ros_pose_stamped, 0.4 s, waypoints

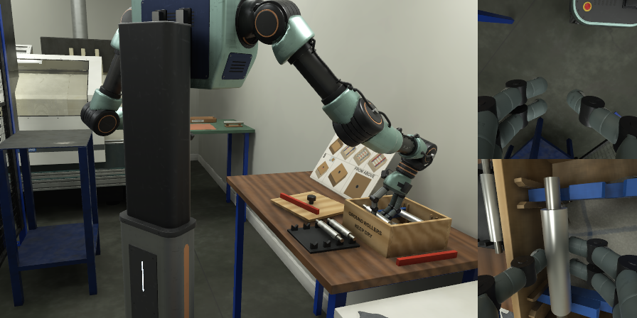R 366 -481 86, -24 36 -90, 71 -57 -41, 15, tips 0 -16 144, 12 16 146, -12 16 146. L 303 299 137, 0 0 -100, -100 0 0, 18, tips 0 18 145, 12 -17 147, -12 -17 147. Base. Camera -787 -681 525, 82 52 -24, 54 -84 3
right_pose: {position: {x: 0.3657, y: -0.4807, z: 0.0861}, orientation: {x: -0.884, y: -0.411, z: 0.031, w: 0.220}}
right_gripper: {position: 0.0151}
right_thumb: {thumb_x: 0.0000, thumb_y: -0.0163, thumb_z: 0.1440}
right_index: {index_x: 0.0115, index_y: 0.0157, index_z: 0.1463}
right_middle: {middle_x: -0.0115, middle_y: 0.0161, middle_z: 0.1457}
left_pose: {position: {x: 0.3028, y: 0.2985, z: 0.1371}, orientation: {x: -0.708, y: 0.706, z: -0.001, w: 0.001}}
left_gripper: {position: 0.0179}
left_thumb: {thumb_x: 0.0000, thumb_y: 0.0178, thumb_z: 0.1454}
left_index: {index_x: 0.0115, index_y: -0.0174, index_z: 0.1469}
left_middle: {middle_x: -0.0115, middle_y: -0.0171, middle_z: 0.1466}
base: {forward: 0.0000, left: 0.0000, turn_left: 0.000}

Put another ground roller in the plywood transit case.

right_pose: {position: {x: 0.3648, y: -0.4810, z: 0.0718}, orientation: {x: -0.889, y: -0.406, z: 0.057, w: 0.203}}
right_gripper: {position: 0.0001}
right_thumb: {thumb_x: 0.0000, thumb_y: 0.0118, thumb_z: 0.1290}
right_index: {index_x: 0.0115, index_y: -0.0102, index_z: 0.1342}
right_middle: {middle_x: -0.0115, middle_y: -0.0088, middle_z: 0.1339}
left_pose: {position: {x: 0.3027, y: 0.2994, z: 0.1369}, orientation: {x: -0.708, y: 0.706, z: -0.001, w: 0.001}}
left_gripper: {position: 0.0180}
left_thumb: {thumb_x: 0.0000, thumb_y: 0.0173, thumb_z: 0.1454}
left_index: {index_x: 0.0115, index_y: -0.0175, index_z: 0.1469}
